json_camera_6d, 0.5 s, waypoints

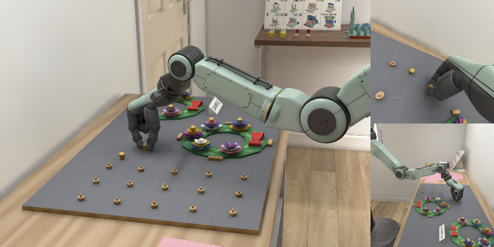R -103 51 1345, 0 93 37, -78 -23 59, 2, tips 20 42 149, 21 73 150, 8 53 89, -14 48 80. Camera 550, -3 -94 -35
{"arm": {"position": [-0.103, 0.051, 1.345], "rotation": [-0.630, 0.290, -0.720, -0.776, -0.231, 0.586], "gripper": 0.002, "thumb": [0.020, 0.042, 0.149], "index": [0.021, 0.073, 0.150], "middle": [0.008, 0.053, 0.089], "ring": [-0.014, 0.048, 0.080]}}

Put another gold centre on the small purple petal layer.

{"arm": {"position": [-0.104, 0.043, 1.342], "rotation": [-0.630, 0.290, -0.720, -0.776, -0.231, 0.586], "gripper": 0.001, "thumb": [0.020, 0.043, 0.148], "index": [0.021, 0.072, 0.150], "middle": [0.008, 0.053, 0.088], "ring": [-0.014, 0.048, 0.078]}}
